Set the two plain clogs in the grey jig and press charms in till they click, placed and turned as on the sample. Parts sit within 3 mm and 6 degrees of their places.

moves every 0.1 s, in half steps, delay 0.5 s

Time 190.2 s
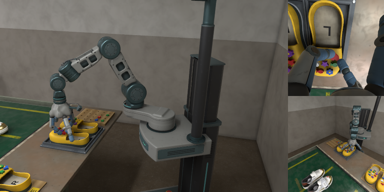C522 R398666531501600500418501442015t500483657i617500644m500517657r383500644e456563552

R499488502t500498500m500502500
R497488501t500497500i503500497m500503500r496500497
R497492501i505500496r495500496
Ri505500496r495500496
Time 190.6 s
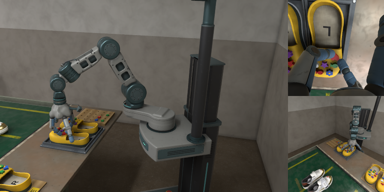C522 R398666531501600500418501442016t500483657i617500644m500518657r383500644e455564552

Ri504500497r496500497
Ri502500498
Rt500505500m500495500
Ri501500499r499500499
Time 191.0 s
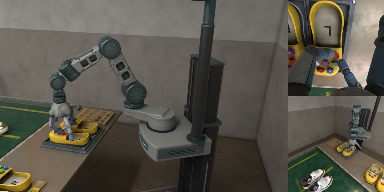C522 R398664531501600500418501442020t500481657i618500643m500519657r382500643e456563552

Rt500505500
Rt500505500m500495500
Rt500505500m500495500
Rt500505500m500495500
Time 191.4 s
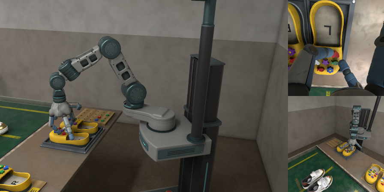C522 R398664531501600500418501442023t500479657i624500639m500521657r376500639e456563553

Rt500505500m500495500
Rt500505500m500495500
Rt500505500m500495500
Rt500501500m500499500
